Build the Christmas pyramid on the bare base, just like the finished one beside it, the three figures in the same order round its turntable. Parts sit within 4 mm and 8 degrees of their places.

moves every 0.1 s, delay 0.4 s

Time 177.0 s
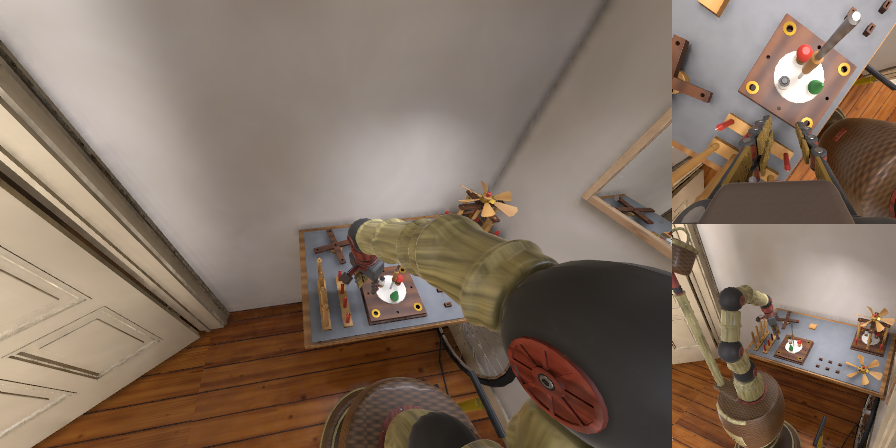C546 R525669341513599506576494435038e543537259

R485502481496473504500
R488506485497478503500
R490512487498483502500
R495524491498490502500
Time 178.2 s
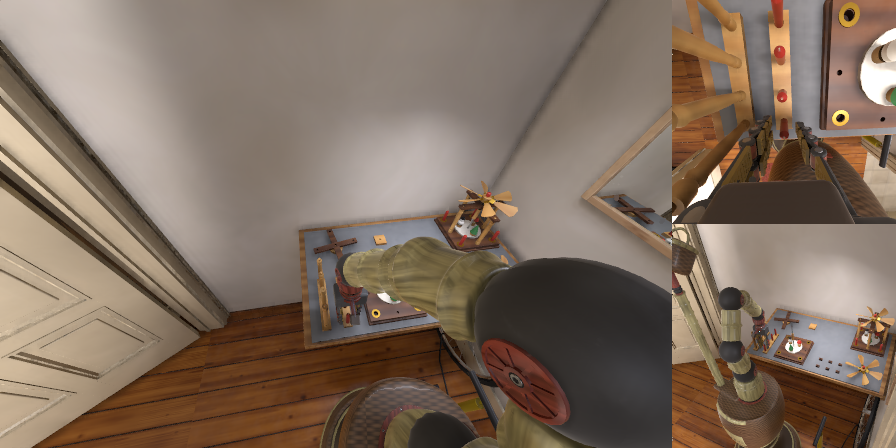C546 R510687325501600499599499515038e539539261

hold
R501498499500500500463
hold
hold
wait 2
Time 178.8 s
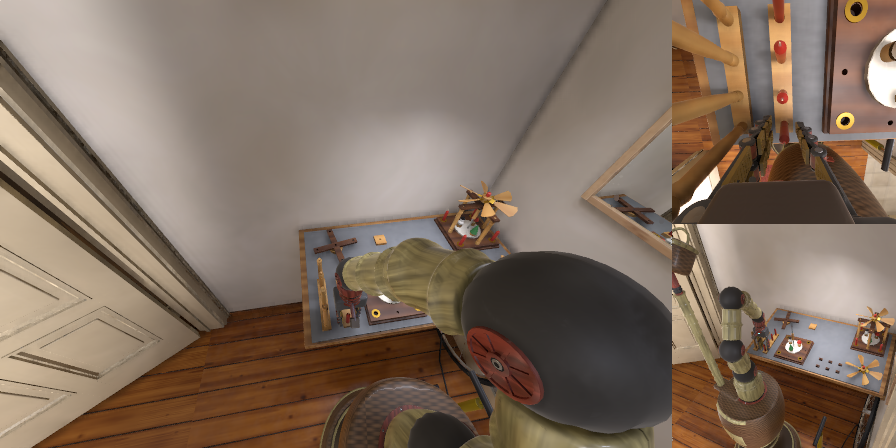C546 R510690324501600500599499516038e538540264

hold
hold
hold
hold
hold
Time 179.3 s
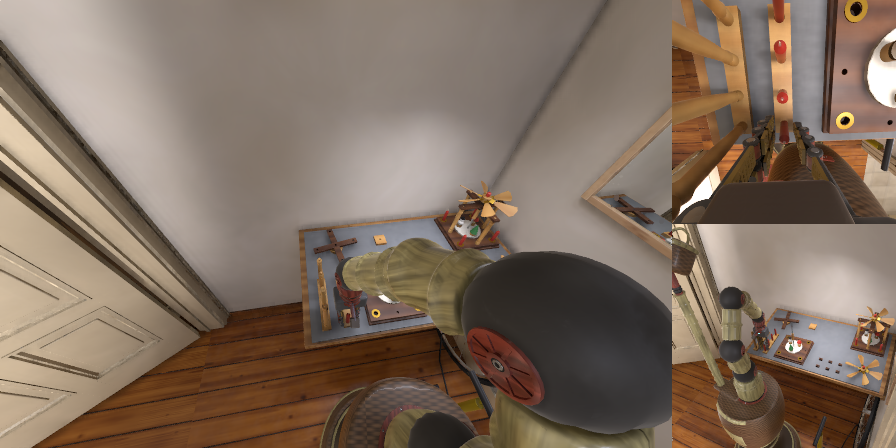C546 R510690324501600500599499516027e538540264

hold
hold
R501495499
R501489499
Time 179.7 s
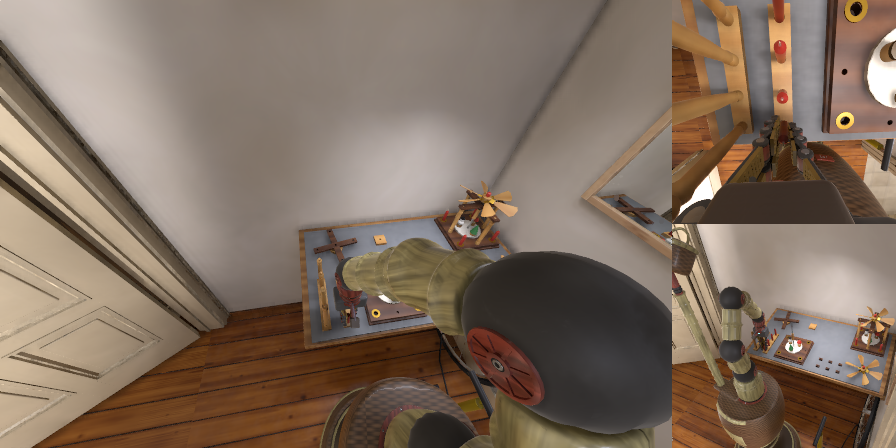C546 R510690324501600500599499516012e538540264

R501484499
R501482499
R506480500500501500500
R514478501500503500500
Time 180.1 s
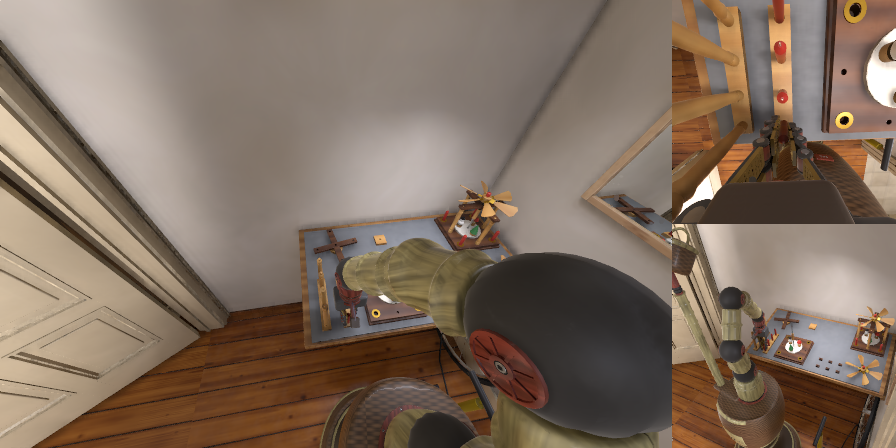C546 R510688324501600500599499516012e539539262

R527480501500506500500
R541485501500508500500
R551489502500509500500
R555491503500510499500
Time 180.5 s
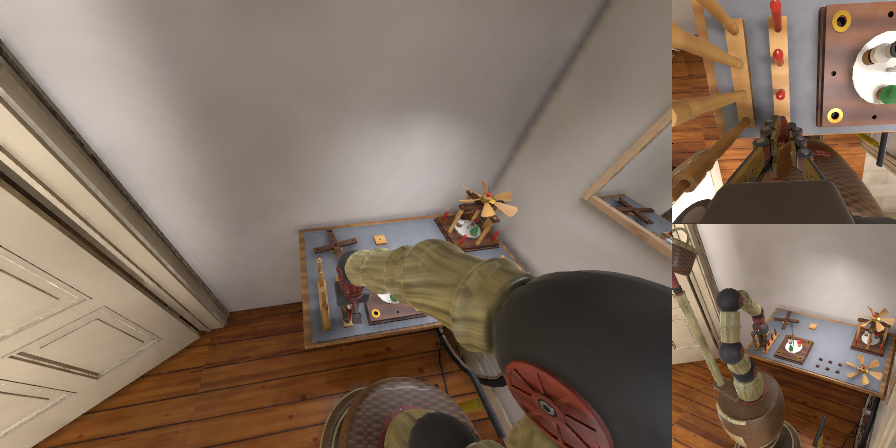C546 R512680325500600500599500514012e542537256

R556493502500511498500
R556493503500511498500
R556494504500511498500
R556495505500511498500
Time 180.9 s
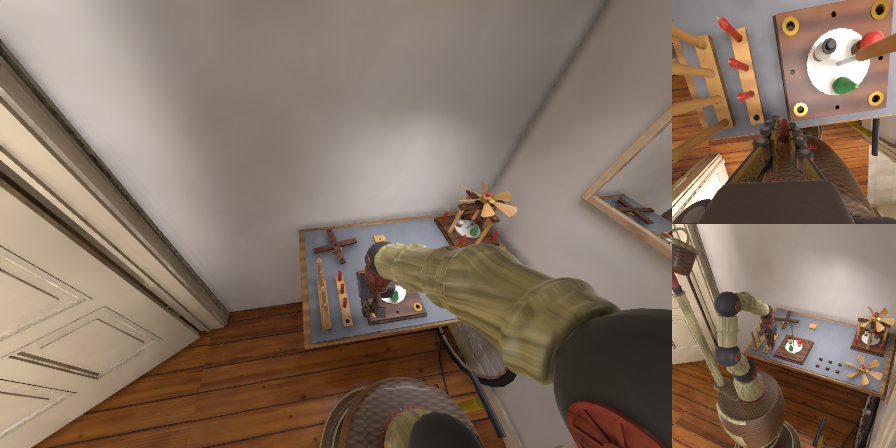C546 R529675326499600500600501503012e546536251

R552498506500510498500
R544501507500509498500
R534506507500508498500
R525511506500505499500
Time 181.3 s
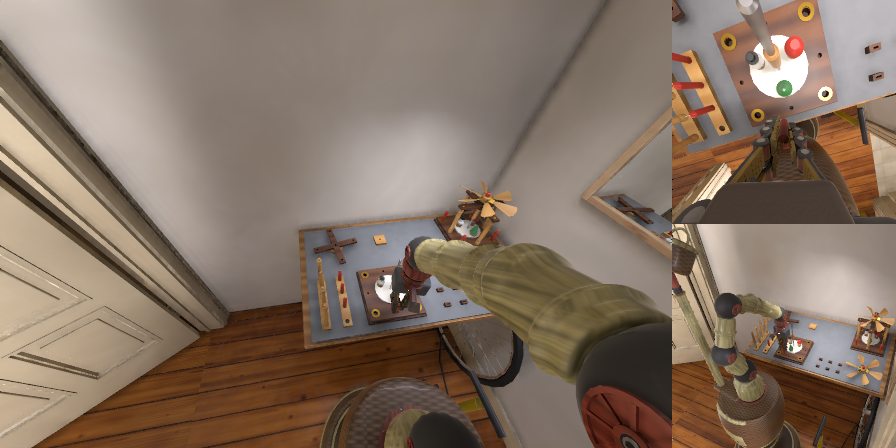C546 R552673328499600500599501486012e548535249

R515514503500503499500
R506513501
R501509499
hold
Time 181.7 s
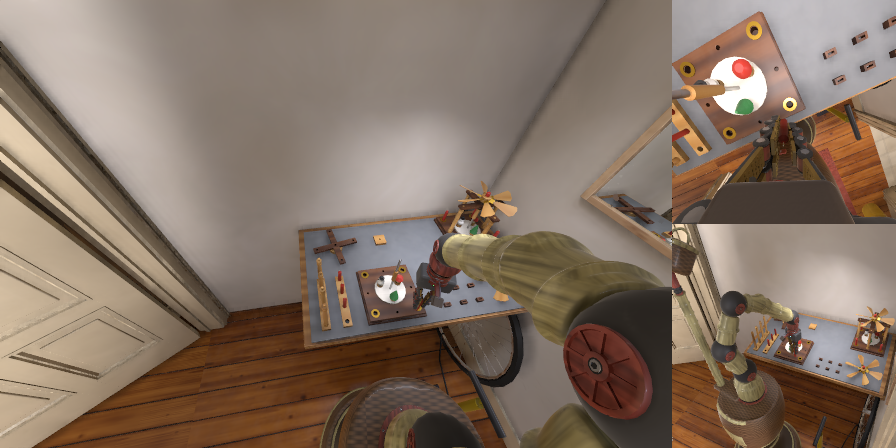C546 R569675331500600500597500474012e550536254

hold
hold
R502502505
R503504510
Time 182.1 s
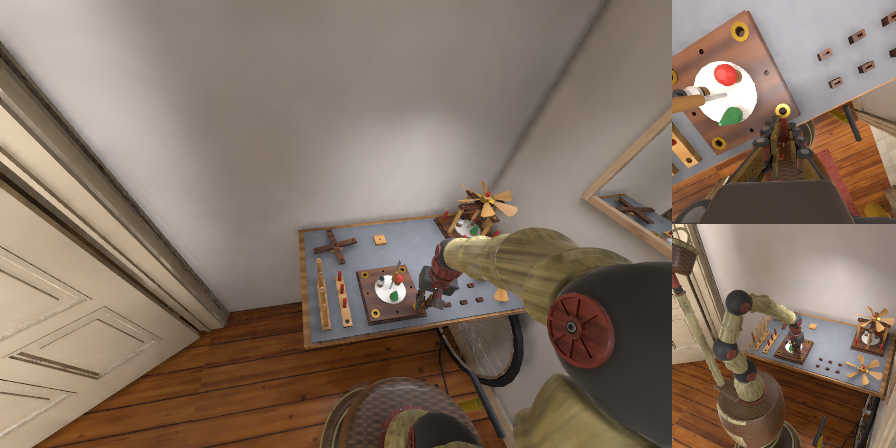C546 R571680332500600500596500472012e552537259

R504504511
R503503508
R502502503
R500502500501498500500
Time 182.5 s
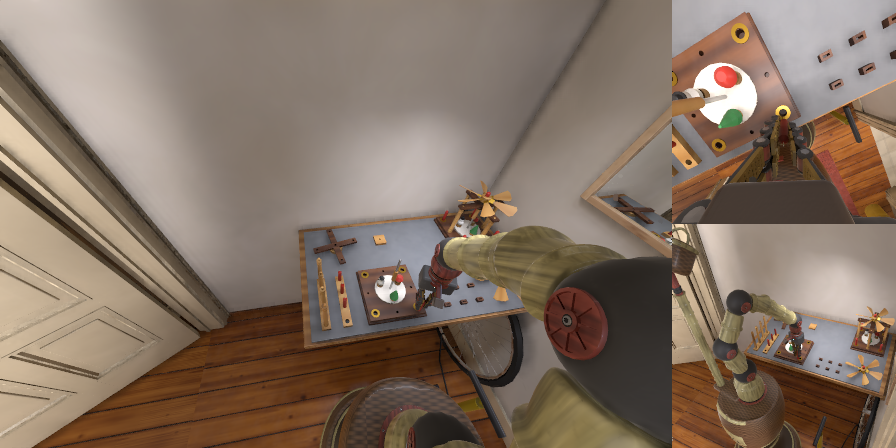C546 R572681334500600500596500472012e552537261

R500502499501490500500
R500502499500480500500
R500501499500472500500
R499501499500468500500
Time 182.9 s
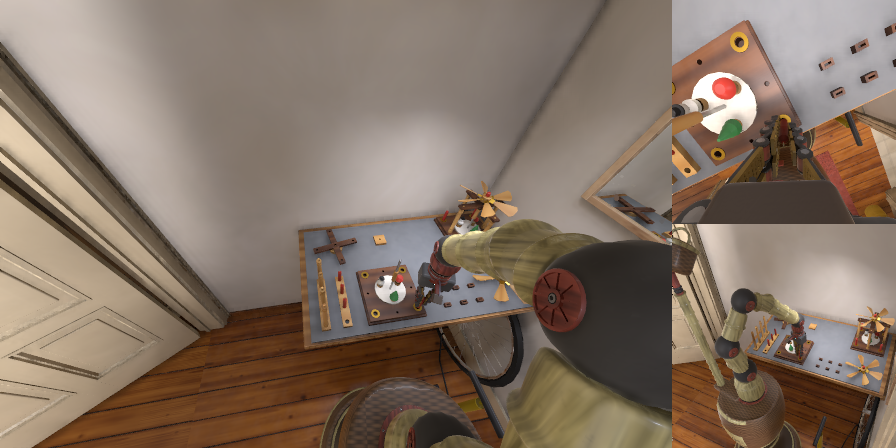C546 R573683336500600500596500473012e553539265

R499501499500468499500
R500501499500468499500
R500501499500468500500
R500501499500470500500
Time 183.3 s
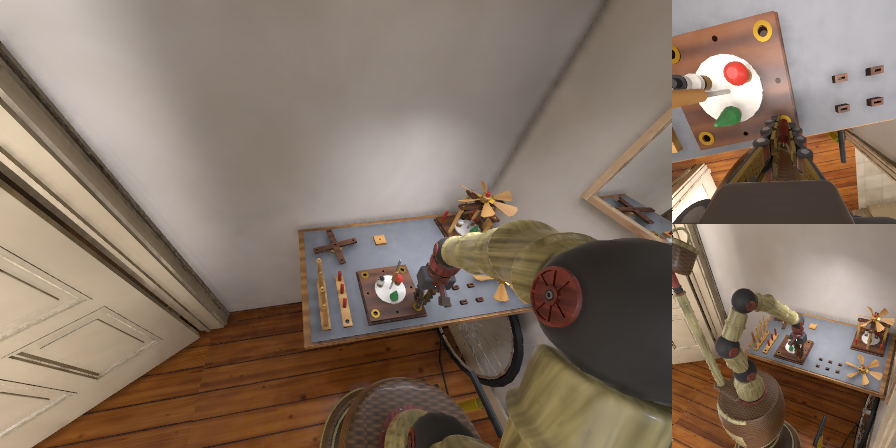C546 R572684336500600500599500511012e553539266

R500502499500476500500
R500504499500483500500
R500505499500490500500
R500505499500495500500
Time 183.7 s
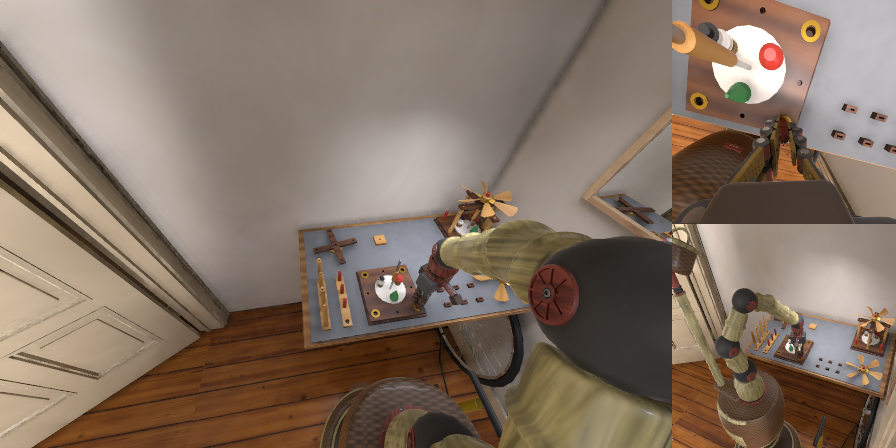C546 R572685336500600500586500550012e554539266

hold
hold
R500502499500500500522
hold
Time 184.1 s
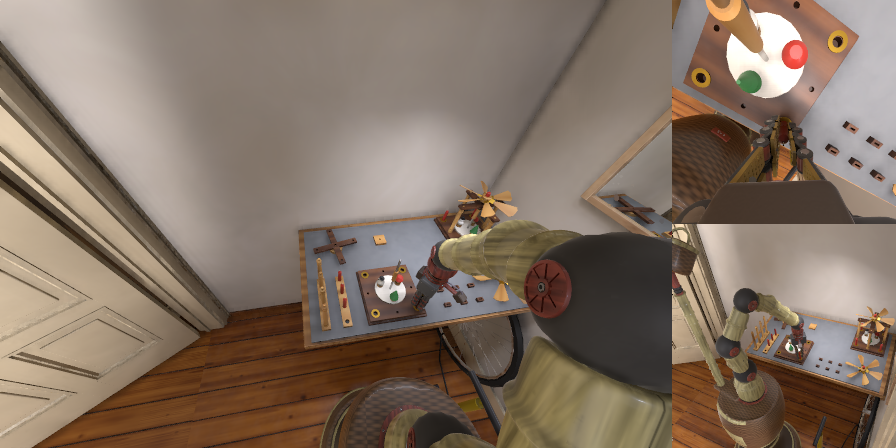C546 R572687336500600500573500569012e554540268

hold
hold
hold
hold
hold
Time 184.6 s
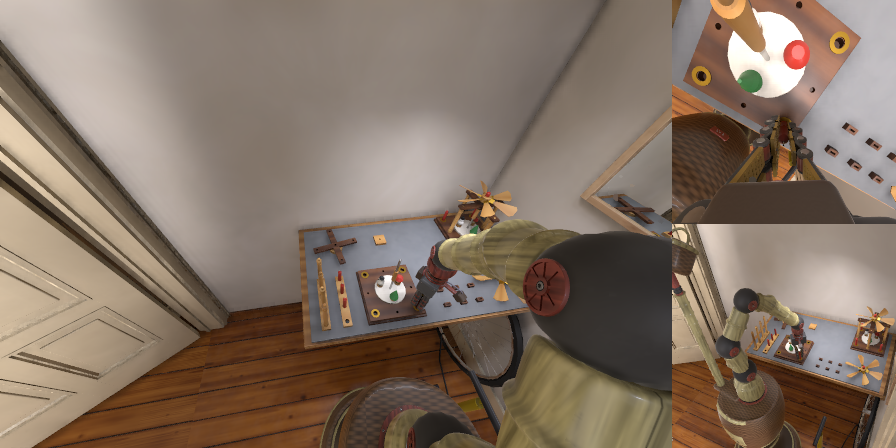C546 R572687337500600500572500569013e554540269

R501498499
R501497500
R500489499
R500480499
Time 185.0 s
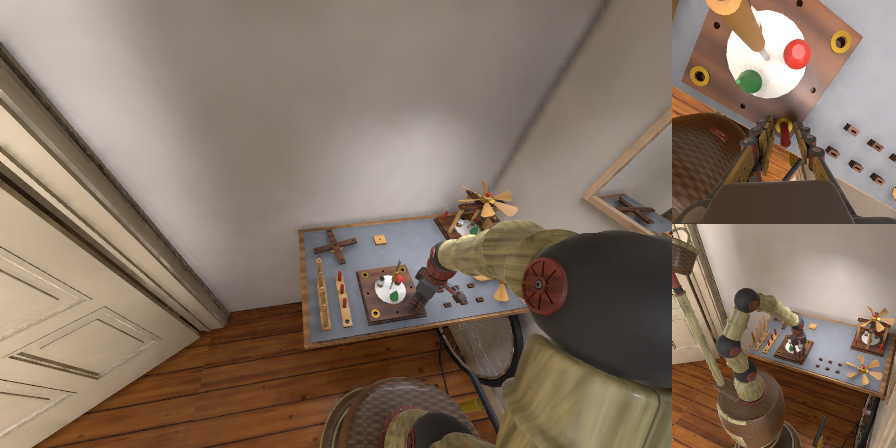C546 R572688336500600500572500569034e554540269

R498471501
R494466502500501500500
R485466503500504500500
R475472503500507500500
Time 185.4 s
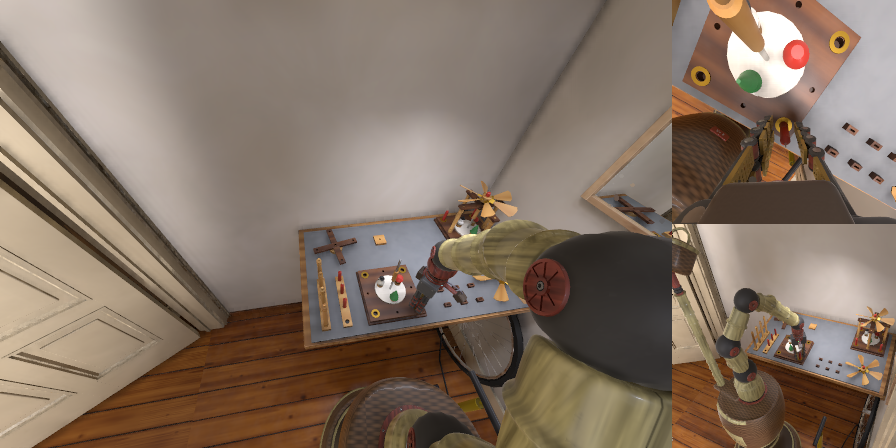C546 R572686336500600500572500569034e554540267

R463480501500510501500
R453486499500512501500
R448492498500514501500
R446497498499514501500
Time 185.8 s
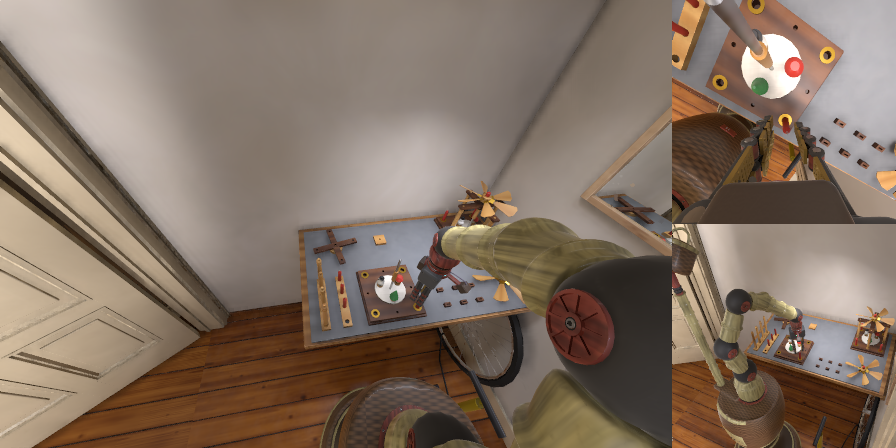C546 R567671338501600500575499566034e550535257

R446499499499514501500
R447500500500515502500
R447501499500515502500
R449501499500514502500
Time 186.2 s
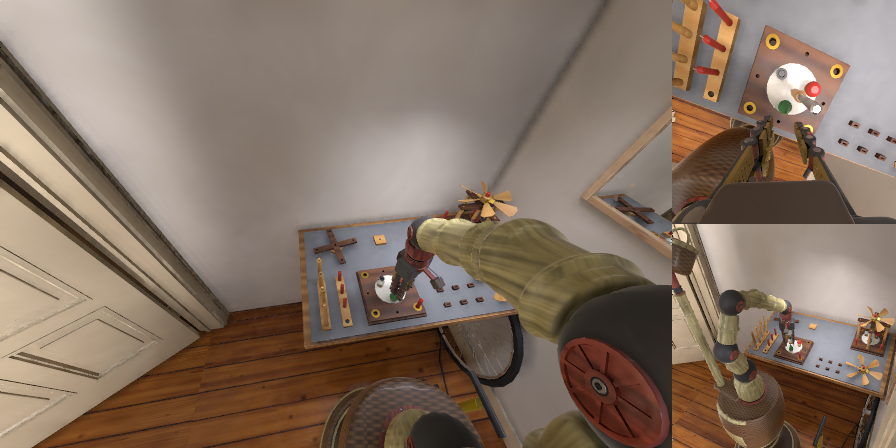C546 R550667338501600500585499553034e548535254

R454503499500513502500
R461506499500511502500
R471511499500508502500
R480517500500506502500
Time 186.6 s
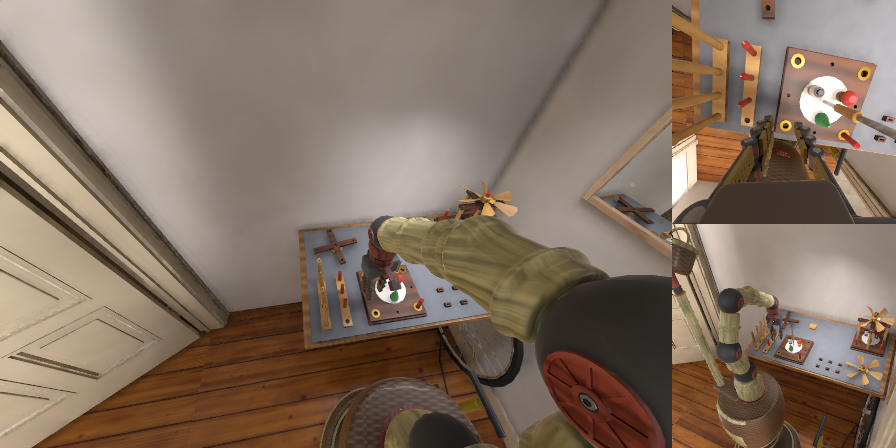C546 R527667338502600500594498534034e545535256

R490527499
R497534500501501501500
R501534499
R502528499
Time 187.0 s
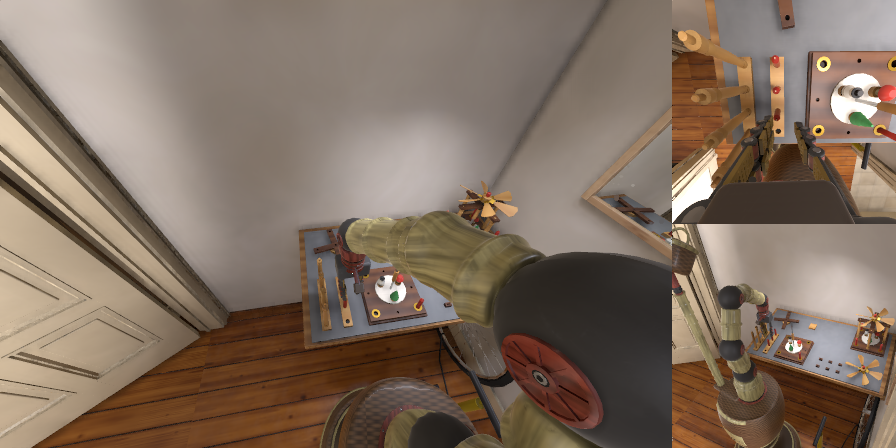C546 R510670338501600500598499518034e541536261

R502520498
R501512499
R501505499
hold
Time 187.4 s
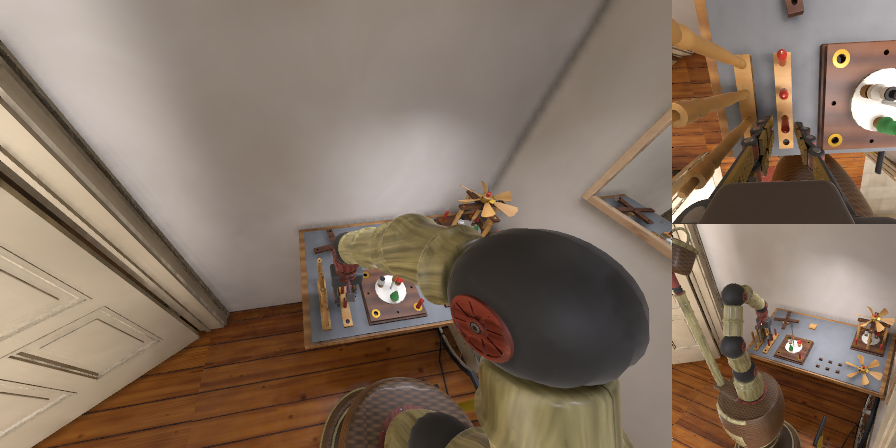C546 R507683338501600500599499515034e536540270

hold
R501499499500500500466
R501499499
hold
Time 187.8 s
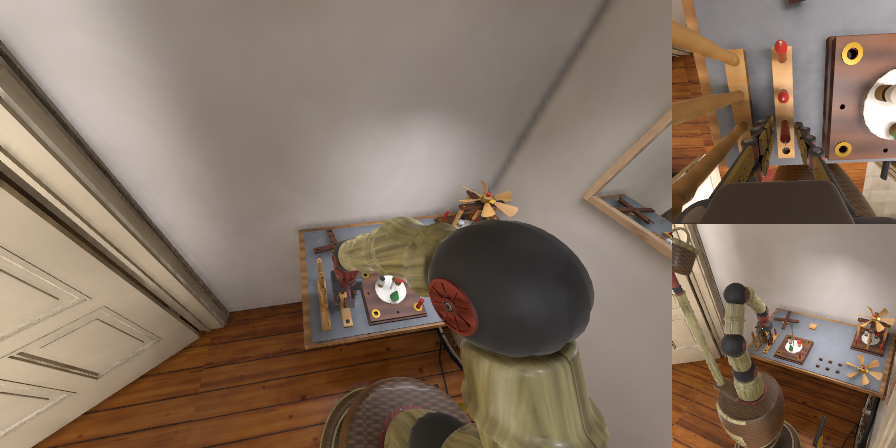C546 R507690338500600500599500515034e535542274

hold
hold
hold
hold
hold
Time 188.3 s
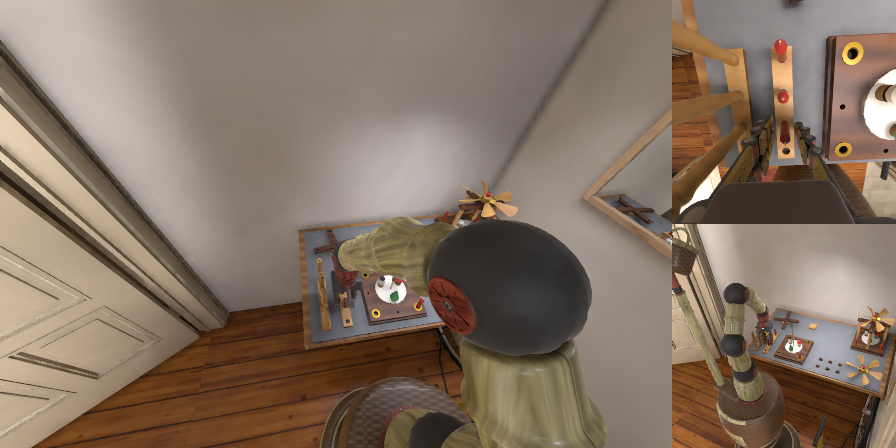C546 R507690338500600500599500515034e535542274

hold
hold
R500497499
R500492499
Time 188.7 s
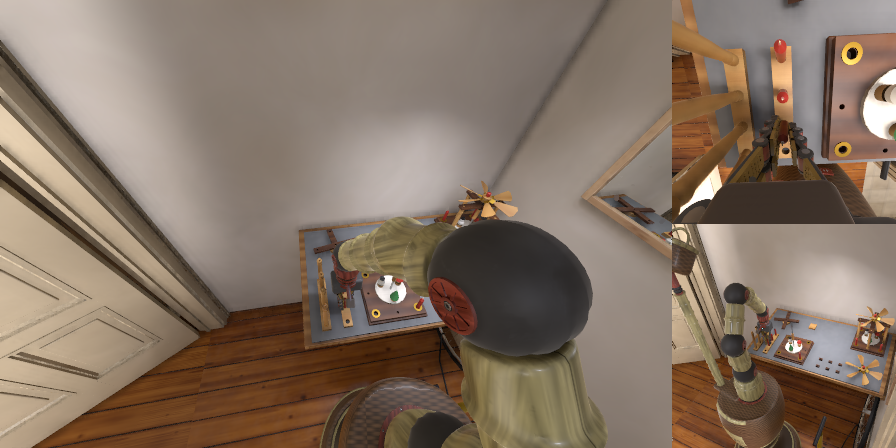C546 R507690338501600500599499515012e535542274

R500486499
R501482498
R502480499
R508476502500501500500
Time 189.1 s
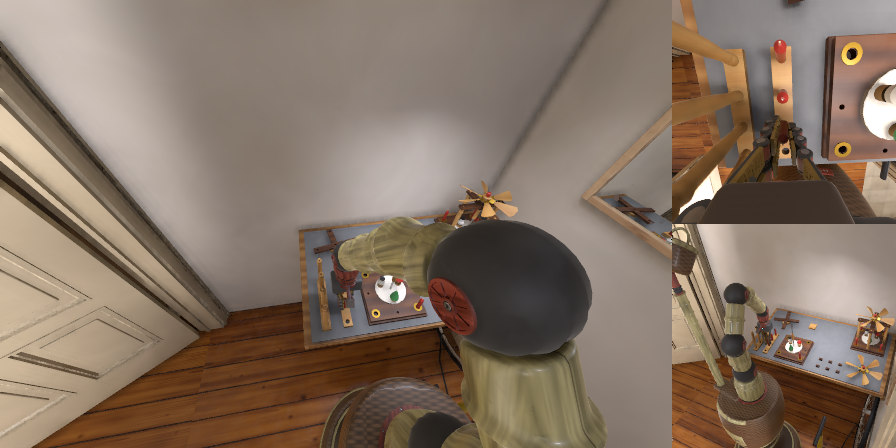C546 R507690338501600500599499515011e535542274

R515473507500503500500
R524473515499505500500
R531476524500506500500
R535481532500508500500
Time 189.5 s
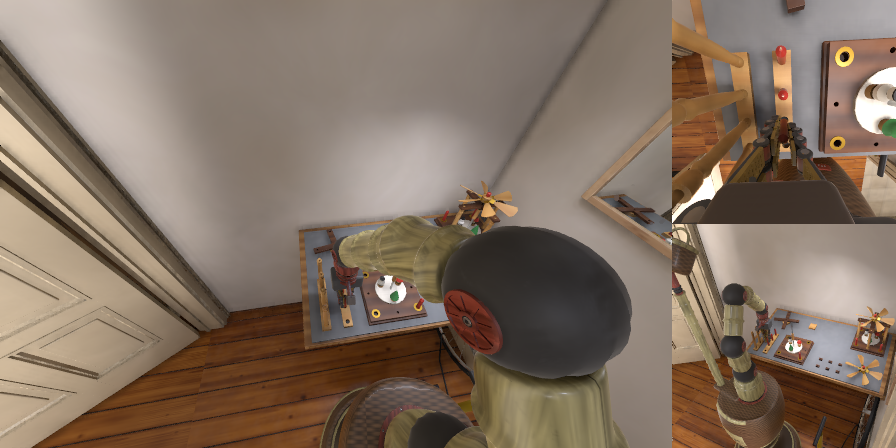C546 R507683338500600500599500515011e537540269

R536484537500509499500
R536486539500509499500
R538489537501510499500
R543494531501510499500
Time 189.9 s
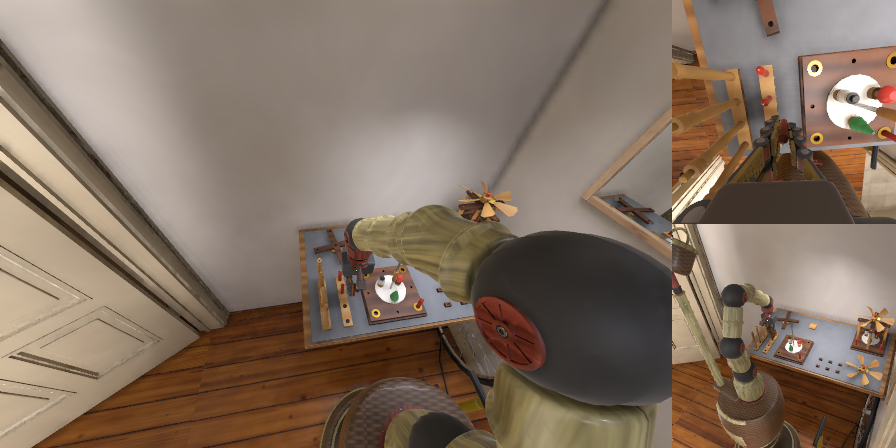C546 R516673344499600500600501509011e541537267

R547499524501510499500
R550504517501511499500
R551507512501510498500
R546511507500509498500
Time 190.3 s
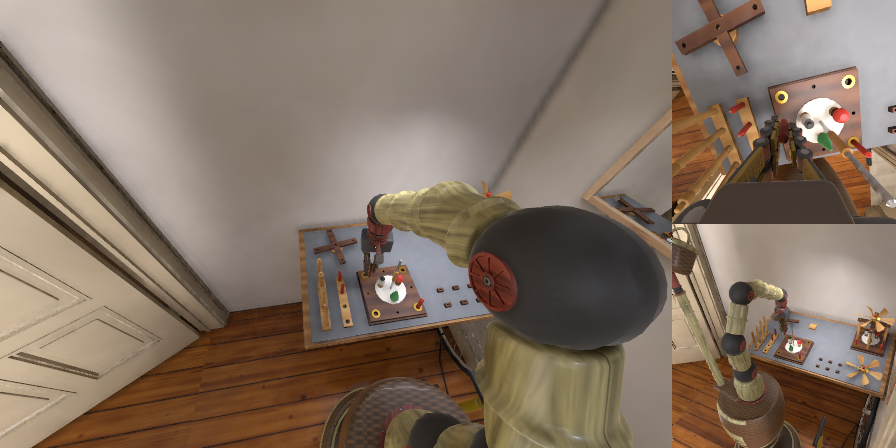C546 R532667360499600499600501495011e544538275

R539514503500507499500
R529518499500505499500
R519520497501503499500
R509517497
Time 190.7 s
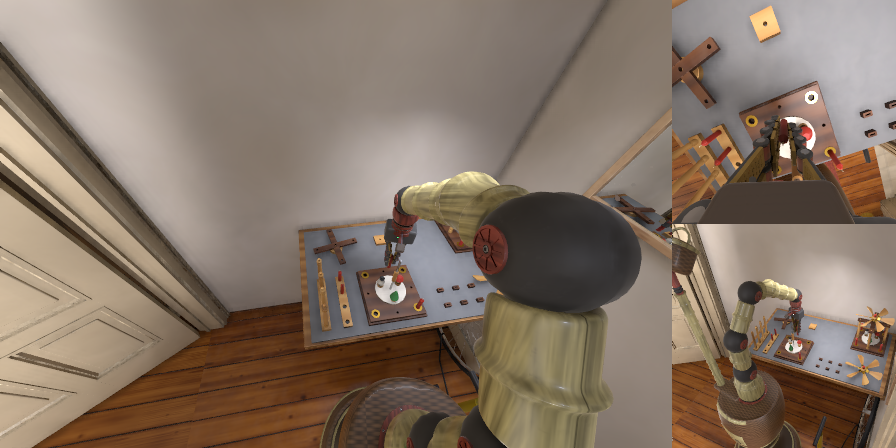C546 R554669369500600500598500478011e550541283

R503511498
R500505499
hold
hold
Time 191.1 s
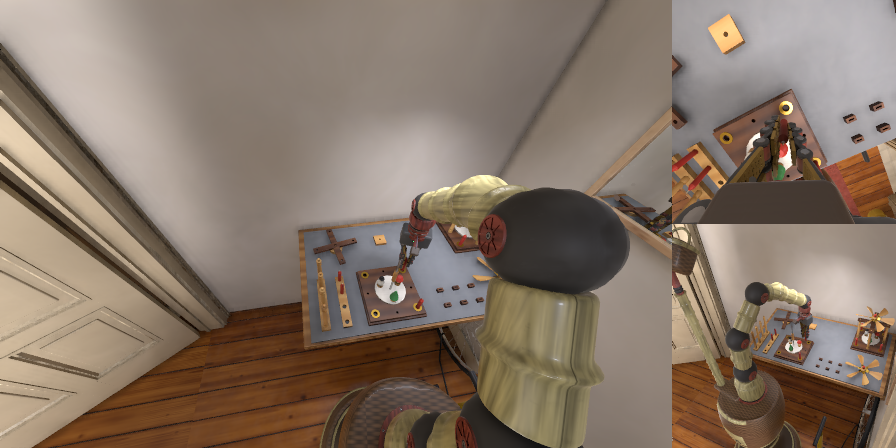C546 R564677369500600499596500472011e553544286

hold
hold
hold
R500499498
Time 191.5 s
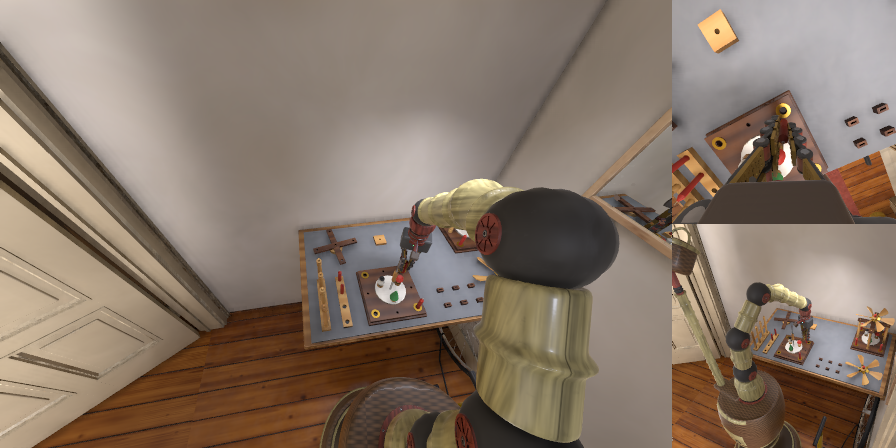C546 R565680369500600500596500472011e554545288

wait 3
R502500505
R504503510
R504504511
R503503509
R502502504
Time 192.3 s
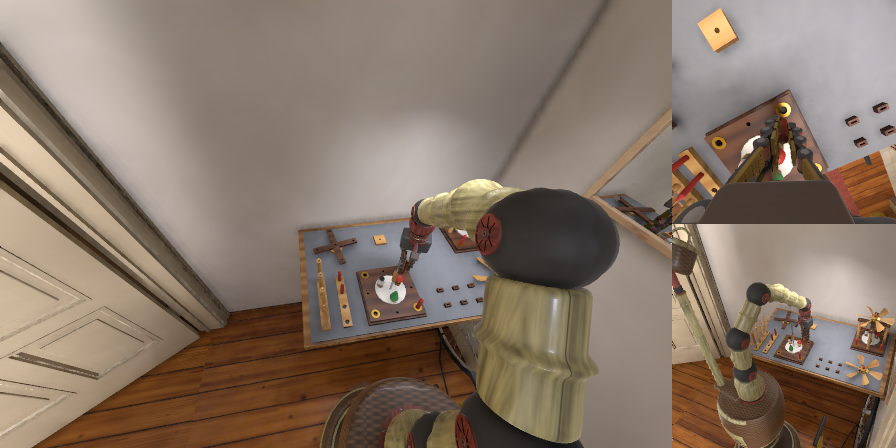C546 R565680369500600500596500472011e554545288

R501501500500498500500
R500501499500490500500
R500501499500480500500
R500501499500472500500
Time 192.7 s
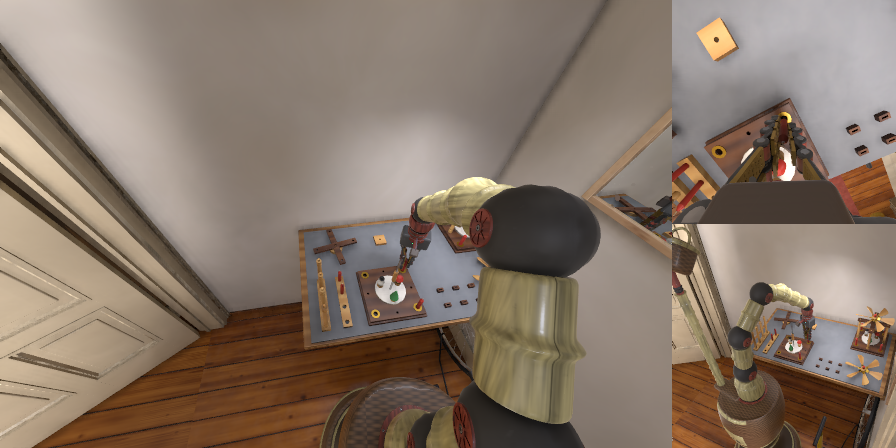C546 R566682373500600499596500472011e554547292

R500501499500468500500
R500500499500468500500
R500500499500468500500
R500500499500468500500
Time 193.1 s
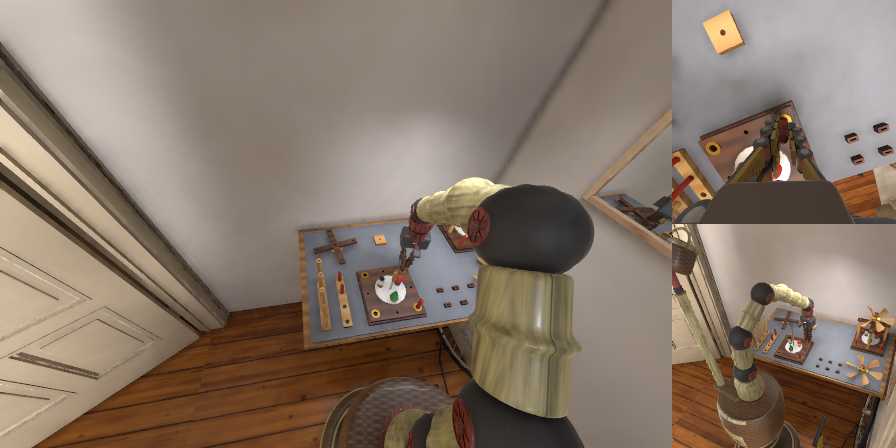C546 R566683374500600499599500487011e555547293

R500501499500470500500
R500503499500476500500
R500504499500483500500
R500505499501490500500
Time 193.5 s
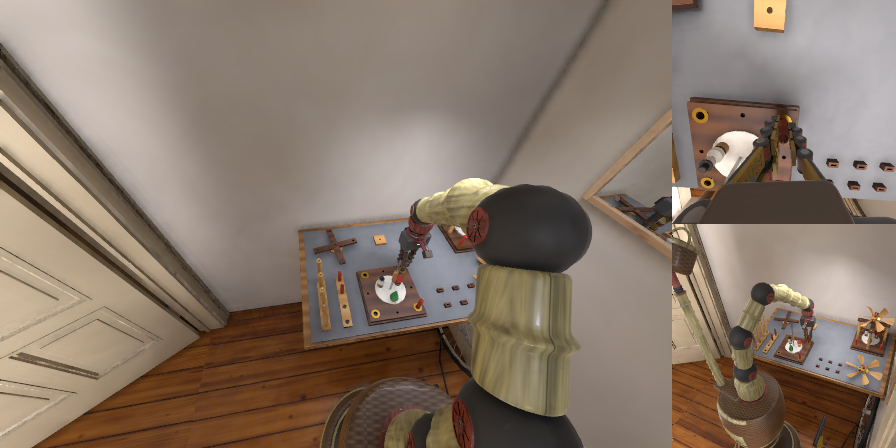C546 R566684374500600499594500534011e555548294

R500505499501495500500
Re501508503
hold
R501500499500500500500
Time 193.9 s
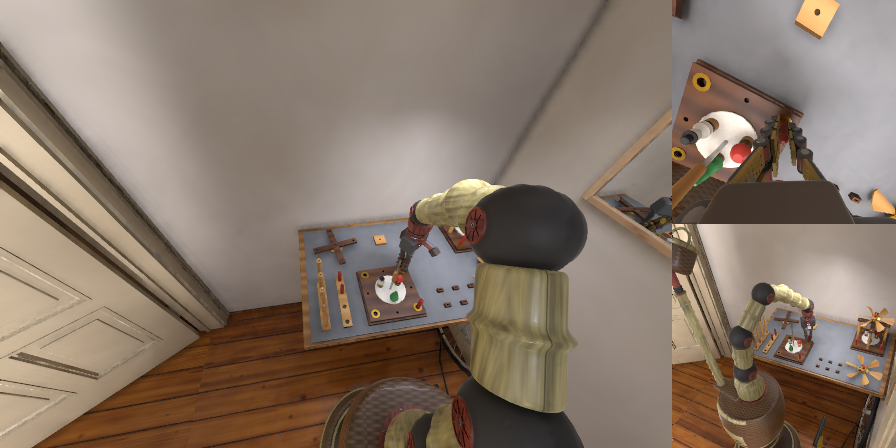C546 R566686374500600499574500567011e555549295

hold
R501500499500500500523
hold
hold
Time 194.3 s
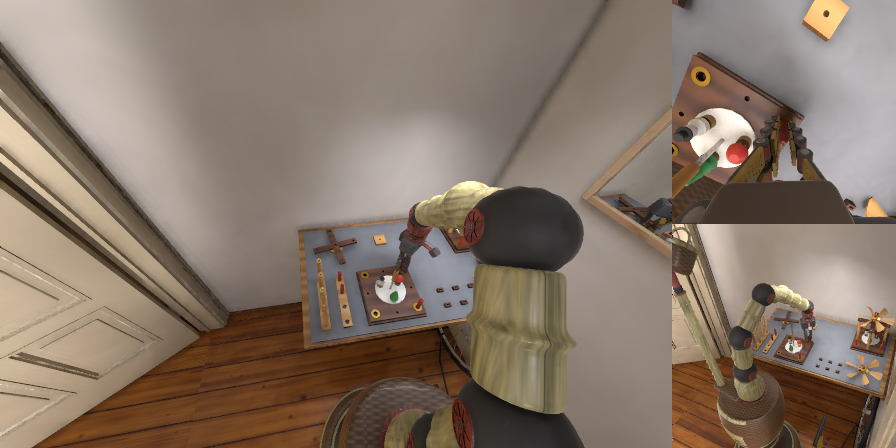C546 R566687374500600500573500569011e555549295

hold
hold
hold
hold
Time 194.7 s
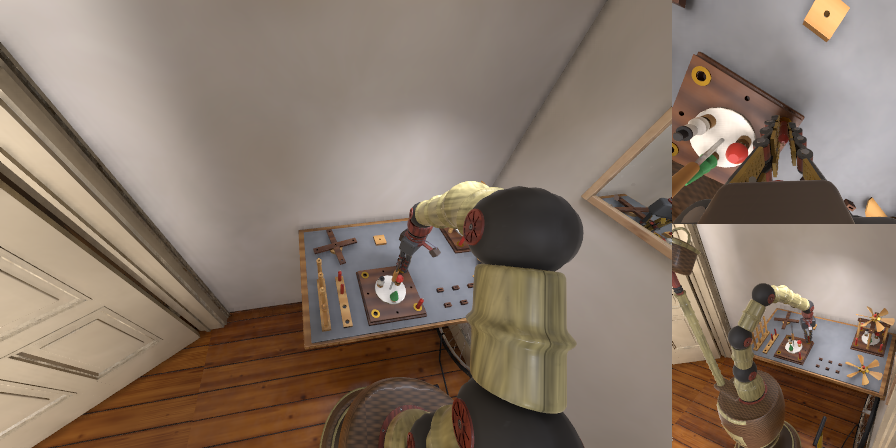C546 R566687374500600500572500569013e555549295

R500498499
R500497499
R500489499
R500479499
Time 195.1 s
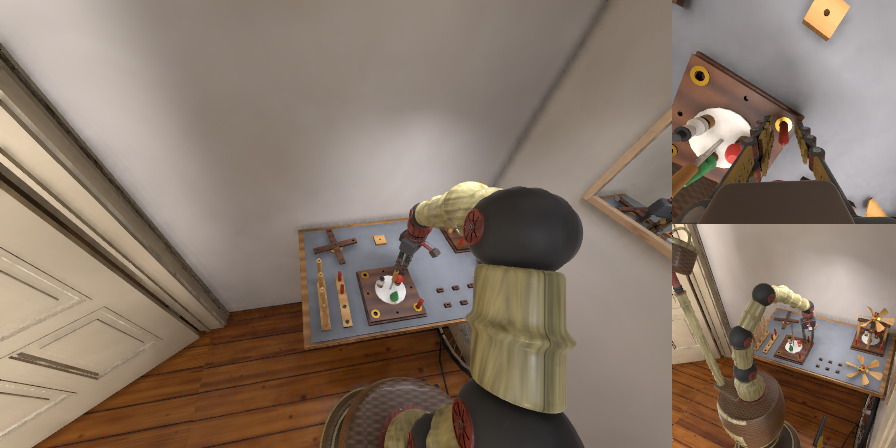C546 R566688374500600500572500569034e555549295

R499469499500501500500
R497465498500502500500
R490467498500505500500
R480473495500507500500
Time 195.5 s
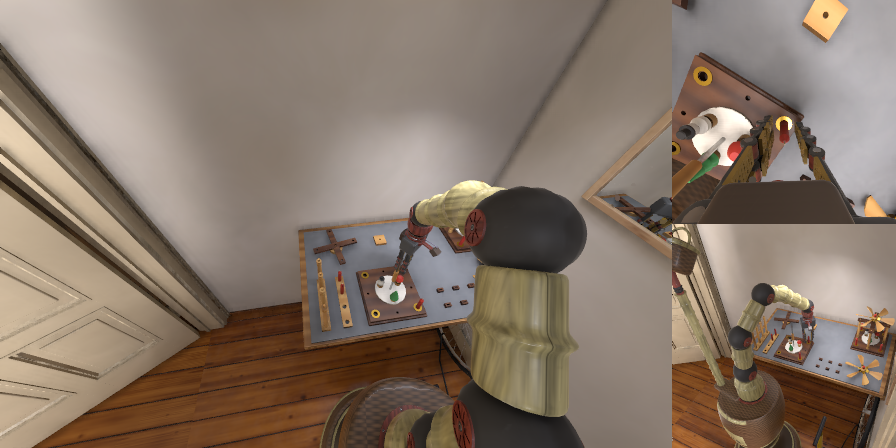C546 R566685374500600500572500569034e555549294

R468481489500510500500
R457487484500512501500
R451493480499513501500
R450496479499514501500
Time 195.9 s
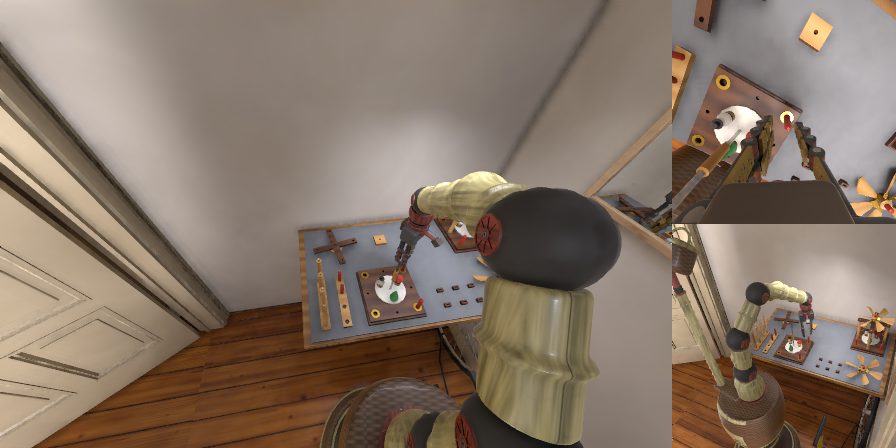C546 R563672374500600500576500565034e553544287

R449498479500514501500
R449498479500514501500
R450499478499514501500
R451500479500513501500
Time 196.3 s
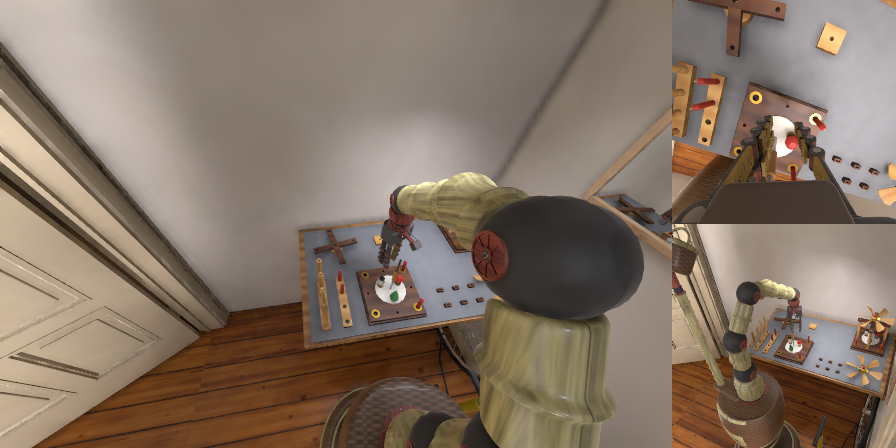C546 R542667366501600500588499548034e546540278

R456502480500512501500
R462504483499511502500
R471509487499509502500
R480516491500506501500
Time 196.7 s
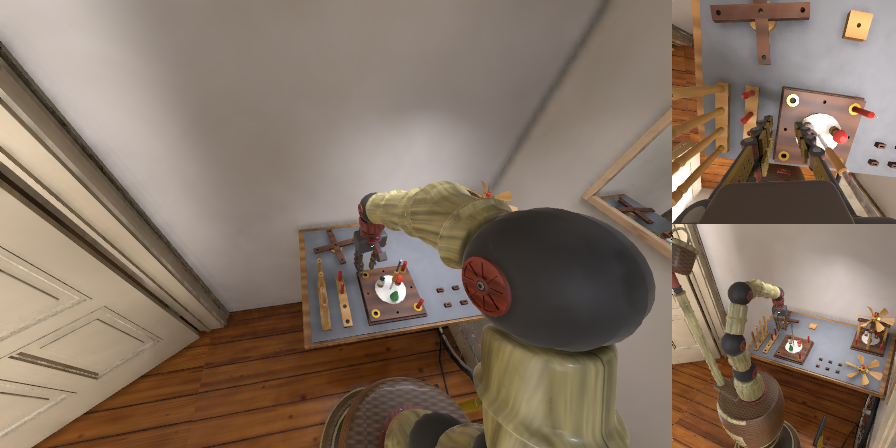C546 R520667357501600500596499529034e540538272

R490526494500503501500
R497533497
R501534499
R501530499
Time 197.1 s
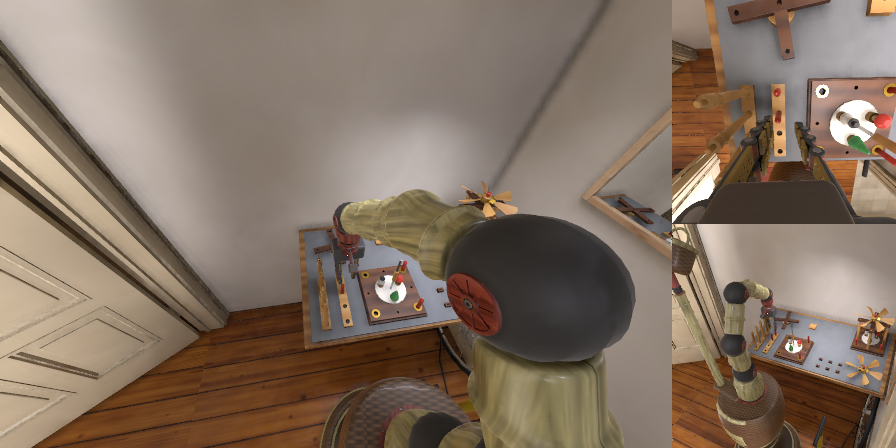C546 R507670352501600500599499517034e537539272

R501521499
R501512498
R501504499
hold
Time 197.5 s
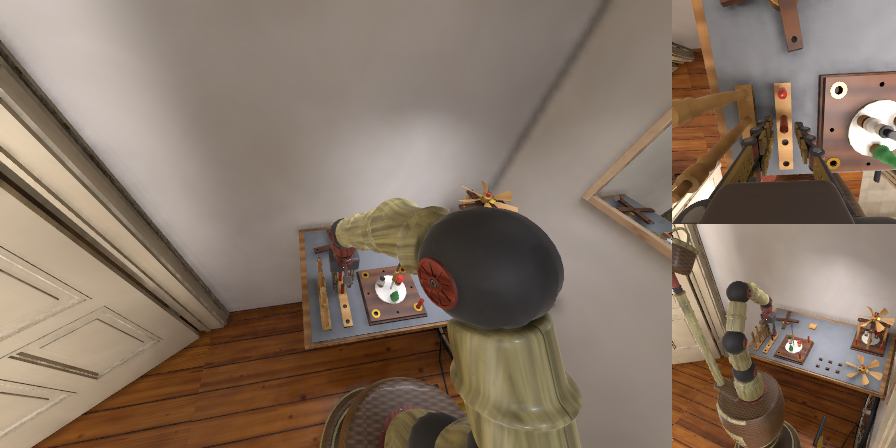C546 R505686351501600499599500515034e533544280

hold
R501499499
hold
hold
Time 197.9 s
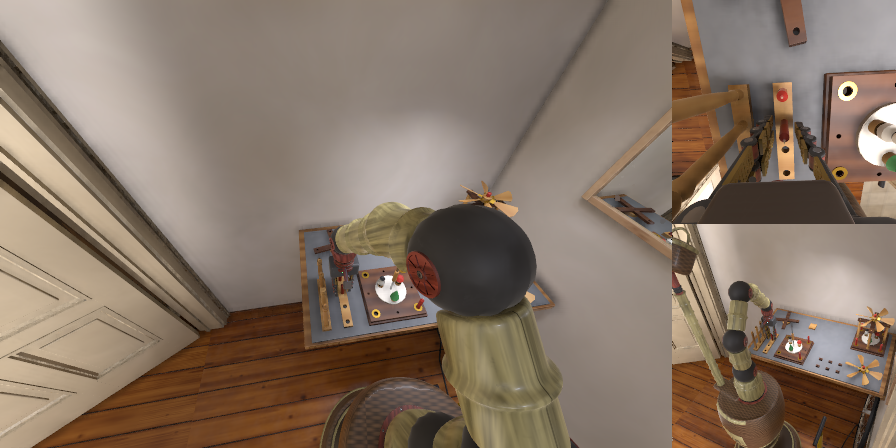C546 R505689351500600500599500515034e533545282

R501498499500500500466
hold
hold
hold
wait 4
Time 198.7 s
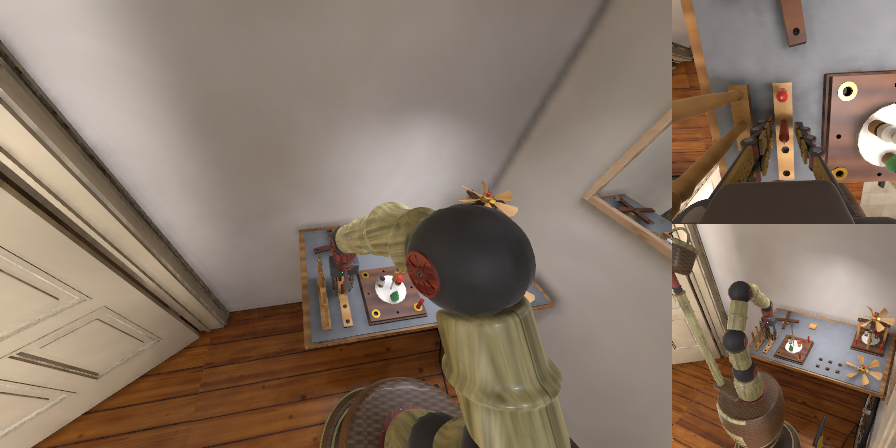C546 R505690351500600500599500515034e532545282

hold
hold
hold
hold
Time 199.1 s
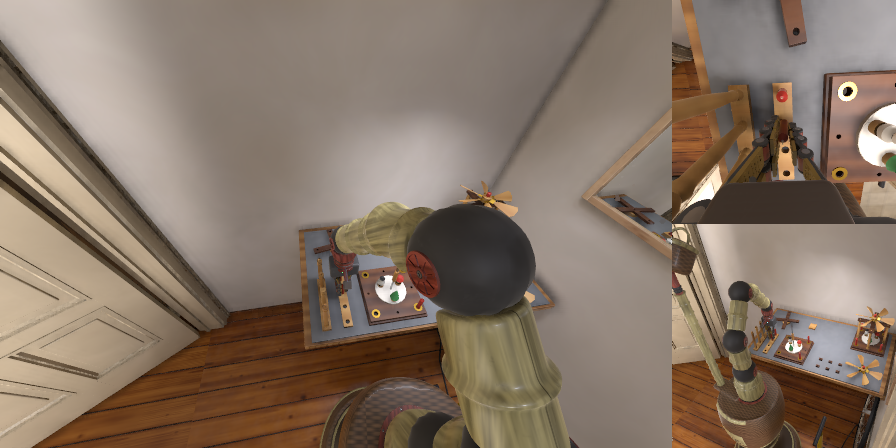C546 R505690351500600500599500515012e532545282

R501495499
R501489499
R501484499
R501481499
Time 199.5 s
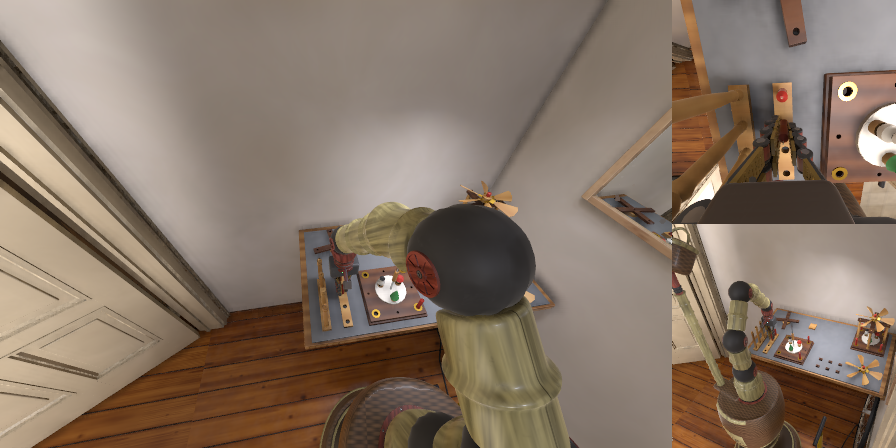C546 R505690351500600500599500515011e532545282

R504479496500502500500
R510477490500505500500
R520479480500508500500
R530482471500513500500
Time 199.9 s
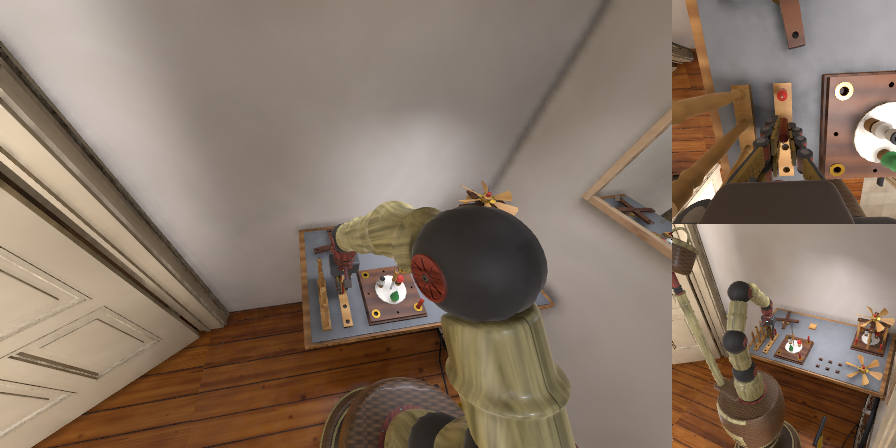C546 R506685351500600500599500515011e534543279

R536486465500516500500
R538489464499517500500
R535493466499516499500
R530497471499514499500
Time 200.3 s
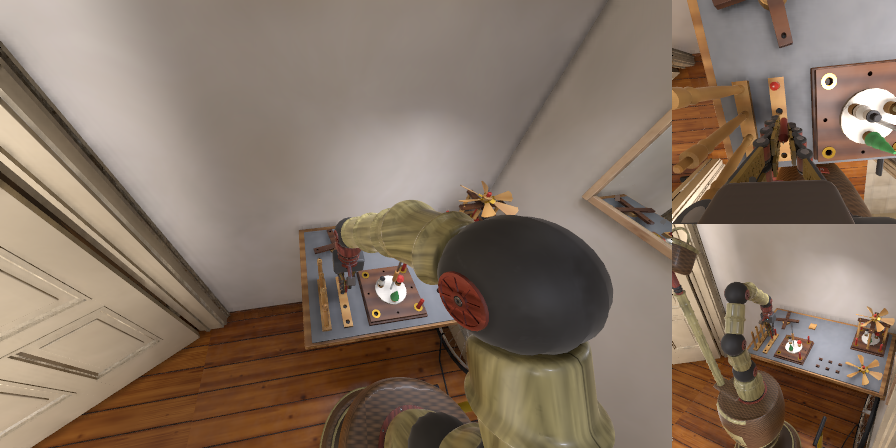C546 R510678346500600500600500509011e538540271

R524503477499511499500
R518510484499508499500
R511513490
R505512495
